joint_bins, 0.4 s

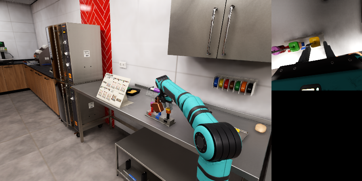R joints -67 -1 89 -19 80 -121, 374 551 141, 37 6 -93, 17 -99 0, 44. Base. Camera -396 -180 602, 52 80 -31, 84 -55 1

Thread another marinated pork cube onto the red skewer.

151 111 146 130 127 126 95 128 128 128
